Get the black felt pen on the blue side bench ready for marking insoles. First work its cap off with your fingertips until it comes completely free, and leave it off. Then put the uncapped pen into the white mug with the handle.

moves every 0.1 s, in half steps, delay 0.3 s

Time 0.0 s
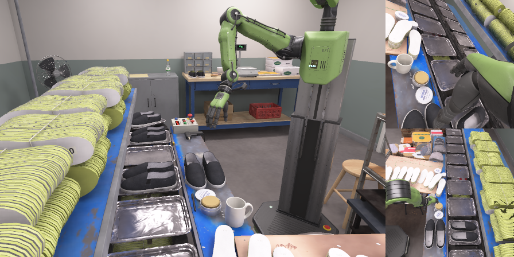C520 R533596523500600500442500418096t515488623i521606624m504606625r487607622e548482576

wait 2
Ri501500500r500489501
Ri502500500m501500500r500458494
Ri502500500m502500500r502437467
Rm502500500r503449447
Rr502478457
Rr501496479
Rr500499493
Rt500501500i501498501m500499500r500500495
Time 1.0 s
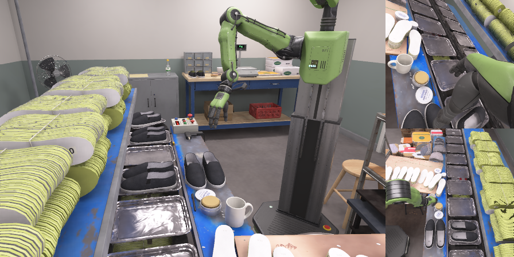C520 R533596523500600500442500418096t515488623i523605624m506606625r489543591e548482576

R494484509494498506500t500505501i500492501m500495500
R485458522485498514500i500493501
R478438531477498523500t500508501i500495500m500495500
R475432535473498528500t500507501i500496500m500495500
R477436530472500530500t500506500i500495500m500495500
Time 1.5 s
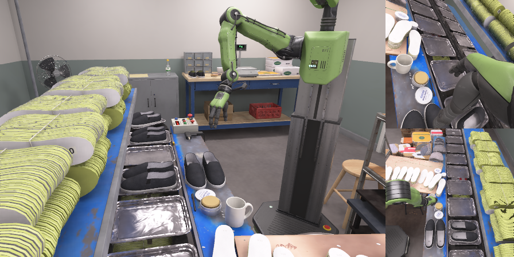C520 R533594523498600499443498418096t515490623i524602625m506605625r490540566e548482579

R479442519475502531500t500504500i500495500m500495500
R479448512476506533500t500504500i500496500m500495500
R480452506478508531500t500505500i500495500m500495500
R481454500479512530500t500505500i500495500m500495500
R480454494484514530500t500504500i500496500m500495500
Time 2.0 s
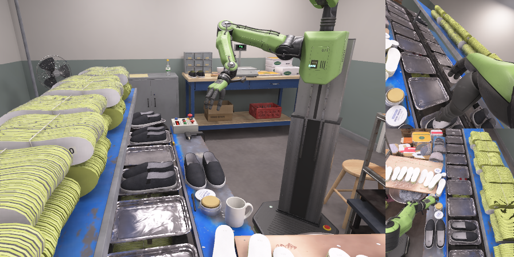C520 R526578530474594476448466422080t515500624i523593625m506596625r490540566e547497620

R477452484488518529500t500504500i500495500m500495500
R474448472493522529500t500504500i500495500m500495500
R472442461499524524500t500504500i500495500m500495500
R468434452507524517500t500504500i500495500m500495500
R465426444515522509500t500504500i500495500m500495500
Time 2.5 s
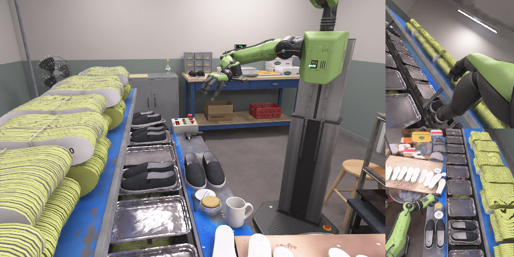C520 R519564529447578466453440436067t515506624i523586625m506589625r490540566e557540635

R466418441524516501500t500504500i500495500m500495500
R468414440532508494500t500504500i500495500m500495500
R466412445534502487500t500504500i500495500m500495500
R469408449538494482500t500504500i500495500m500495500
R470402450542488477500t500504500i500495500m500495500
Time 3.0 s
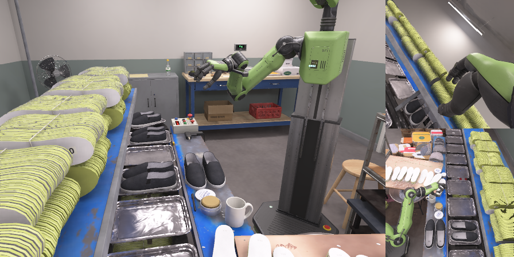C520 R510547517433573485448440439053t515512624i523578625m506581625r490540566e565575593

R474400453542482473500t500504500i500495500m500495500
R478402459539476472500t500505500i500495500m500495500
R481408464536474474500t500505500i500495500m500495500
R486416471530472476500t500505500i500495500m500495500
R490424478526472478500t500505500i500495500m501495500
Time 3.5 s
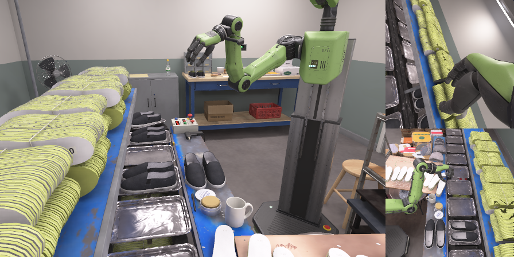C520 R503523503449585510445476420039t515518624i523570626m506573625r490540566e558549550

R495430482524470482500t500505500i500494500m501495500
R500436486519470485500t500505500i500494500m500495500
R505442489516472487500t500505500i500494500m500495500
R511446495512472490500t500505500i500494500m500495500
R516448499510472493500t500505500i500494500m500495500
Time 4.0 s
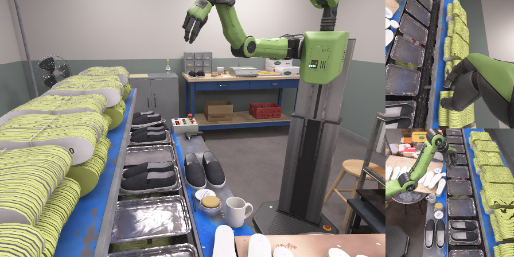C520 R500502497464590524467512406024t515525625i523562626m507565625r490540566e558509538

R518456502507476496500t500505500i500494500m500495500
R517466503503480498500t500505500m500495500
R511480502502488499500t500506500i500497499m500495500
Rt500506500m500495500
Rt500506500
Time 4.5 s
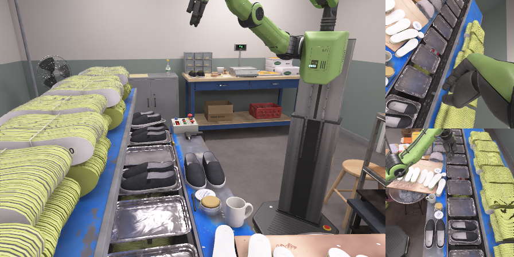C520 R504488496466591526493525403008t515532625i524553626m506557626r490540566e565479543

R499500498500500500500t500506500
R500500500t501511496i499495498m499494497r500500499
R501502502t503526487i496487494m498487492r500500497
R500508500t504532483i495484493m498484491e501506502
R500516500t503524489i497488495m498489494r500500497e501516502
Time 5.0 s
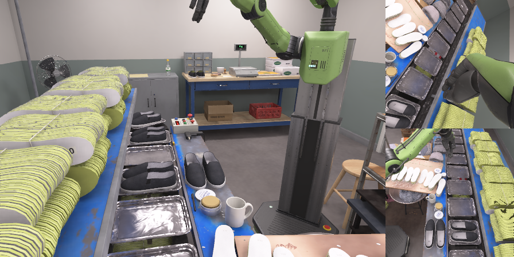C520 R505486496465590524499526403000t515540625i524551625m507551626r490540566e567472546

R500522500t501514494i498492497m497495497r500500497e500524500
R500528500t500502498i498499499m498500500e500530500
R500536500t499499499i499500500m499502501r500500497e500536500
R503540501t500500499m500501501r500501498e500540500
R503546501i500499500e500544500
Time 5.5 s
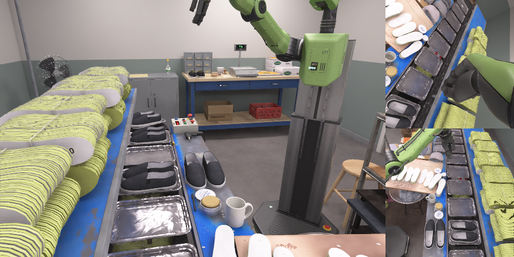C520 R505489496465590524499525403000t516544624i525550625m507548624r490540562e567475546

R500552500r500501500e499546498
R500558500r500501501e499548498
R500554500t500503499e499546498
R503548501r500500501e500546500
R504544502e500546500
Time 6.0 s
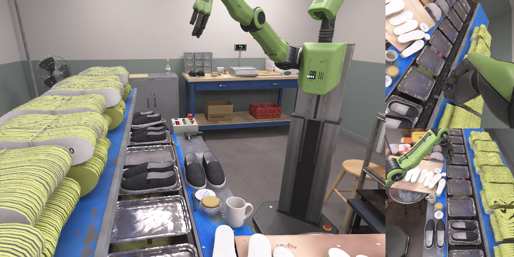C520 R505501496465591524499526403000t515541623i524550626m505549625r490541559e567486546

R504546502i499498499m500499499e500546500
R503546501e500546500
R501546502t500503500e500546500
R501546502t500504500m501499500e500546500
R503546501e500546500
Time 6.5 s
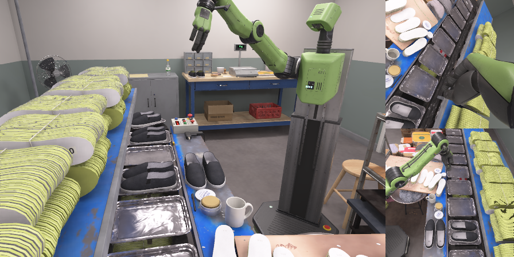C520 R505514496466591525499526403000t515542623i524550625m505549625r490541560e567499546

R503546501e500546500
R503548501e500546500
R501550502m499499499e500546500
R501548502t500503498e500546500
R501548502e500546500
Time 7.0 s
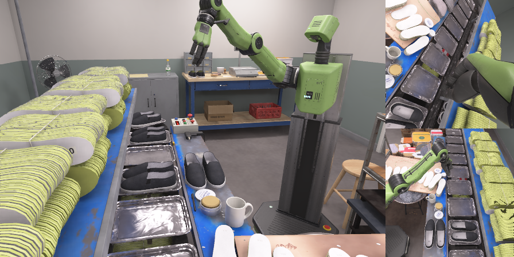C520 R505526496466591525499526403000t516542624i524551625m507550625r490541560e567511546

R503546501e500546500
R503546501t500503499e500546500
R503546501e500546500
R503548501t500503500e500546500
R503548501e500546500
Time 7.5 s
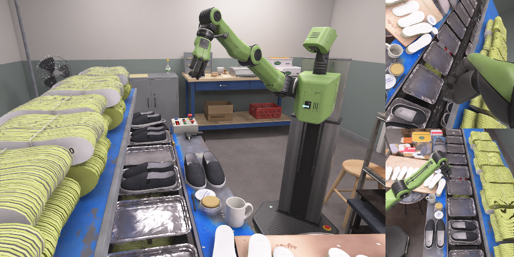C520 R505539496466591525499526403000t516542623i524551625m506549625r490541560e567524546

R503548501e500546500
R501546502e500546500
R501546502e500546500
R501548502t500503499e500546500
R503546501e500546500
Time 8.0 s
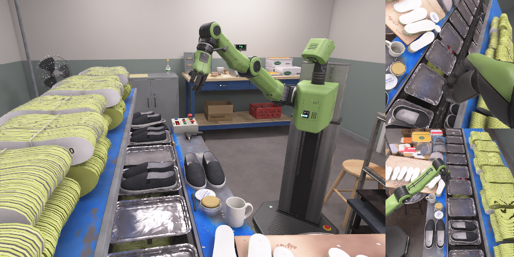C520 R505551496466591525499526403000t515542624i524551625m506550625r490541560e567536546

R503546501e500546500
R503548501e500546500
R501548502e500546500
R501546502e500546500
R501546502e500546500
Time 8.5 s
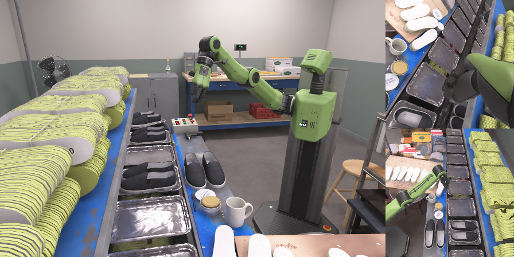C520 R505564496466591525499526403000t515542624i524551625m506550625r490541560e567549546

R503548501e500546500
R503548501e500546500
R503542501e500544500
R501534502e500542500
R501526502e500534500
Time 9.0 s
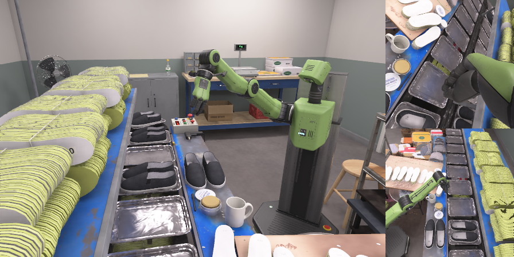C520 R505576496466591525499526403000t515542624i524551625m506550625r490541560e567561546

R500520500e500522500
R500514500e500514500
R500508500e500508500
R500504500
hold
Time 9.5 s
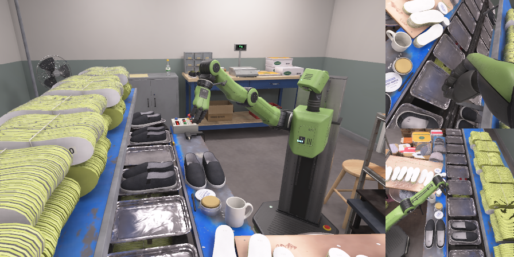C520 R505585496465590524499525403000t515542624i524551625m506550625r490541560e567571546

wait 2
R502506499
R502514499e500512500
R500522500e501520502
R500528500e500528500
R500536500e500538500
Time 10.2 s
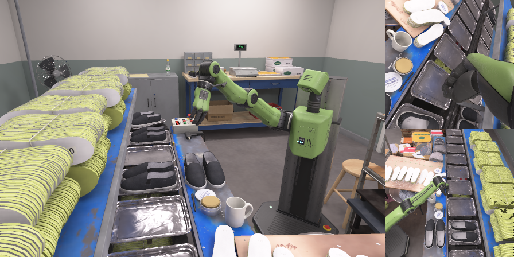C520 R505586496465590524499525403000t515542624i524551625m506550625r490541560e567573546

R500544500e500542500
R500552500e500546500
R500554500e499548498
R503554501e499548498
R503548501e500546500
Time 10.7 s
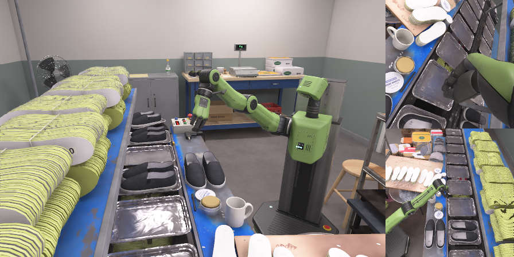C520 R505595496465590524499525403000t515542624i524551625m506550625r490541560e567581546

R503548501e500544500
R501546502e500544500
R501546502e500546500
R501546502e500546500
R503546501e500546500
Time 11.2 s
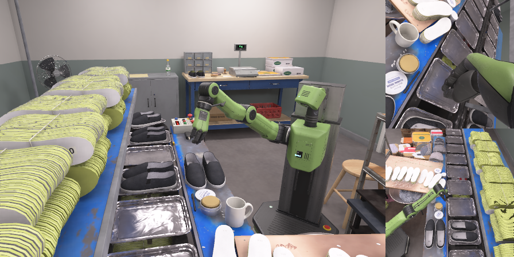C520 R505609496466591525499526403000t515542624i524551625m506550625r490541560e567593546

R503546501e500546500
R503548501e500546500
R501548502e500546500
R501548502e500546500
R501546502e500546500
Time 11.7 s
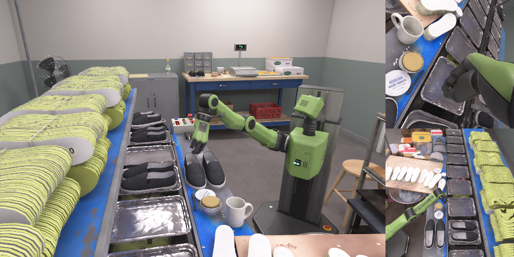C520 R505621496466591525499526403000t515542624i524551625m506550625r490541560e567606546

R503550501e500546500
R503548501e500546500
R503546501e500546500
R501546502e500546500
R501548502e500546500
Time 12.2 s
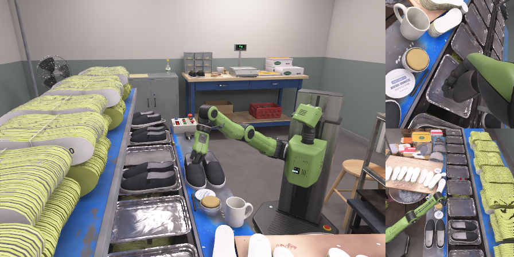C520 R505634496466591525499526403000t515542624i524551625m506550625r490541560e567618546

R501546502e500546500
R503546501e500546500
R503548501e500546500
R503548501e500546500
R501544502e500546500
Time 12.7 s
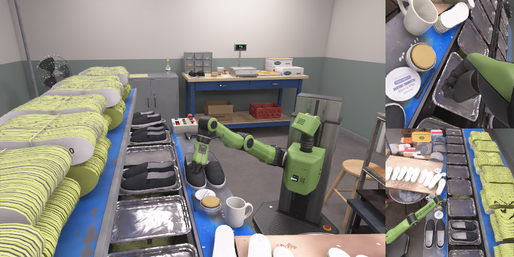C520 R505646496466591525499526403000t515542624i524551625m506550625r490541560e567631546

R501538502e500544500
R501530502e500536500
R500520500e500524500
R502510499e500512500
hold
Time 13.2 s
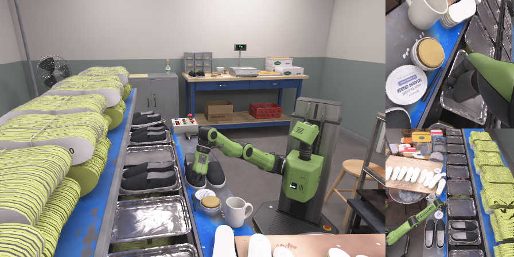C520 R505658496465591524499526403000t515542624i524551625m506550625r490541560e567643546

R500502500
hold
hold
hold
R496530493505498497500
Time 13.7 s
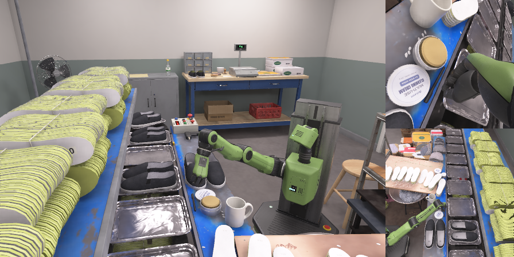C520 R505660496465590524499525403000t515542624i524551625m506550625r490541560e567647546

R491560489510498493500t500499500i499501500m501502500r500500502
R490568488510498493500t500496500i500505500m501506500r500499505
R492554491509498496500t500494500i501507500m501508500r500499505
R497538495505500497500i500505500m500506501
R499530496505500497500
R500518500503500498500
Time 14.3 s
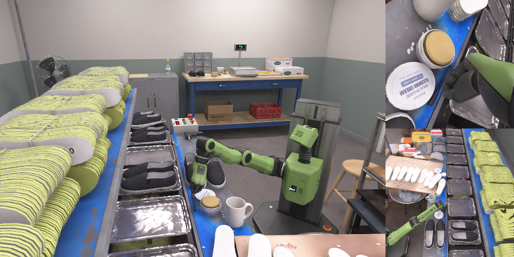C520 R504670495468590529501530405000t515541624i524552625m506552625r490541562e566650544

R499516498503500498500
R500512500
R500512500
R499516498503500498500
R500518500
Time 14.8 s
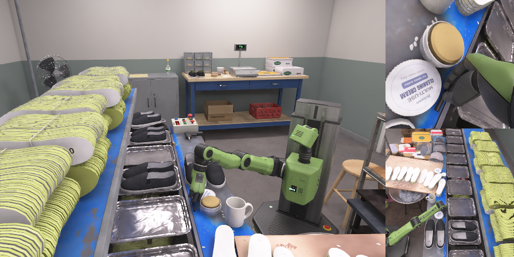C520 R503677494470590532502534406006t515536624i524557625m506557625r490540566e564655542

R499520498503500498500m501504502
R500522500m501506502
R498522501504500495500i500503501m501507503
R497522499504500495500m501508504
Ri501505501m502509505
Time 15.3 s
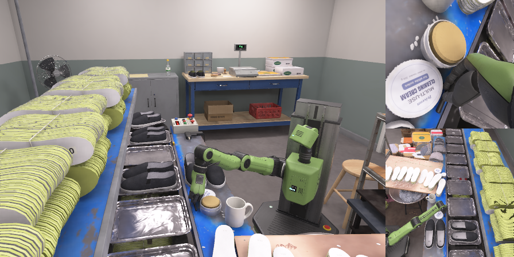C520 R503679494470589533502535406004t515536624i523555625m506554623r490540566e564656541

Rt499501500m502510505
R496520501i501504501m501508504
R497514502499502496500t500508498i499499500m500502502
R498506504498502497500t502519493i498493498m500496499r500500497
R498500504496502498500t503530486i497487495m500491496
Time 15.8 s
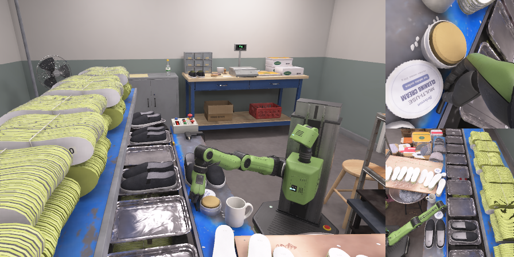C520 R504679494470589533502535406004t516536624i524555624m506553623r490540566e564656541

R497496502t503527487i498488495m500490495r500500497
R498496501498500501500t503518492i499491497m499494497r500500497
R498498501t501508496i499495498m499498499
R500504500500500500500t499490503i500504501m500505503r500500504
R500510500502500499500i500504501
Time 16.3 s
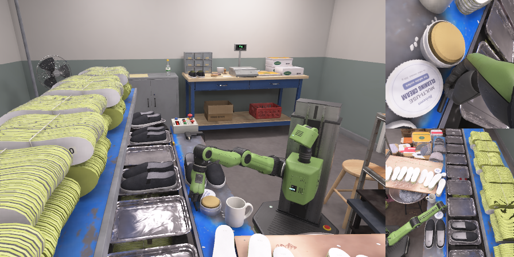C520 R503678494472591532501533406000t516546621i523553624m506551622r490540563e565651544

R499514498
R499520498503500498500i501502501m501505502
R499526498t498492502m501506503
R497530499505500497500t499498501i500501500m500503502
Rt501507498i499497499m500500501r500500497
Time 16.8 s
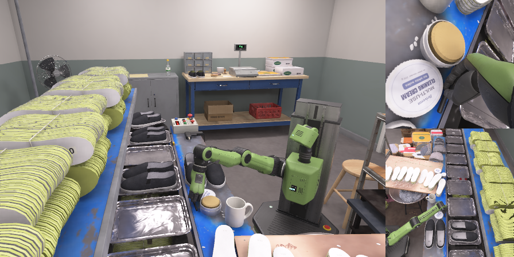C520 R503679494472591532501533406000t516543622i523555625m506552623r490540566e565651544

Rt502514494i498494497m500497499
Rt503517493i498493497m500496498r500500497
Rt502515494m500497499r500500497
Ri499496499
R496530501t502508497i500499500m500501501r500500499
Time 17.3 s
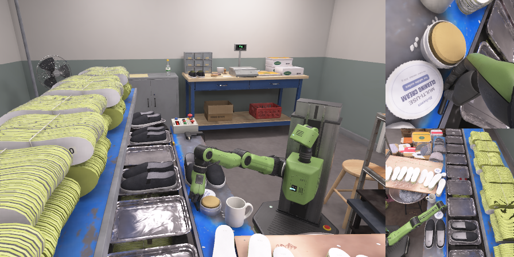C520 R504679494472590533501534406000t515542622i523552624m505550622r490540564e565653543

Rt501498501i501506501m501508503r500500503
R496532501t501490502i501510502m501512504r500500505
Rt501489503m501514505e499502503
Rt501487503i501508502m501515506e499494506
R493530500t501486504i501510503m502518507e499486506
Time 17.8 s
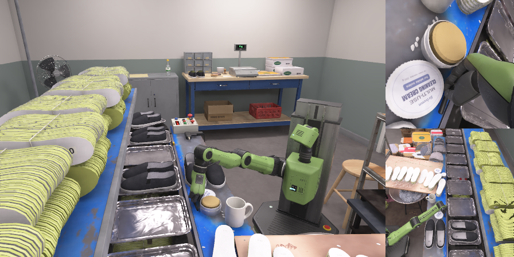C520 R504679494472590533501535406000t514543622i523553624m505549621r490540562e565653543

Rt501484504i502511503m502520508e498490504
Rt501482504i502512503m503522508
Rt501482504i502514503m503522508
Rt501481504i502515503m503524508
Rt501480504i502516503m503525508
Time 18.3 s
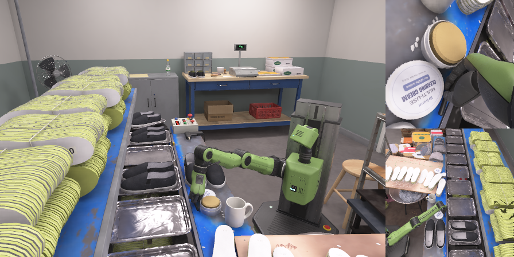C520 R504679494471590532501534406000t515539622i523555624m505552621r490540566e565653543

Rt501478503i501516503m503526508
Rt500476504i501517504m504527509
R497530499504502495500t500465502i501527502m504538506
R499530496504504495500t499483499i500536500m504548503
R500526493504504495500t499491498i499543497m504554499
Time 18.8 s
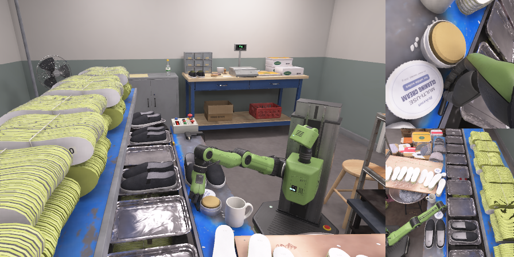C520 R504679494471590532501534406003t516539622i524557623m506555621r490540566e565652543

R502526489t499499499i498542495m504545497
R500524493t500501500i497536495m503528496
R499524496507500496500t500501500i498528495m503515499
R499524496507500496500i499520497m503504501
R498522497i499515498m504496503
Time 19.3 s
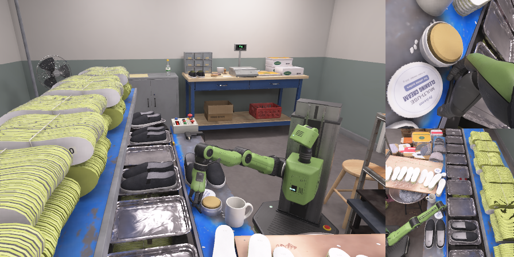C520 R505677495473591531499532405069t515507624i523584624m506598623r490540566e566651544

R498520497i499511499m504490504
R499520496i500508499m504484504
R501520497i500506499m504479503
Ri501504500m504476502
R501518502i501502500m504473501
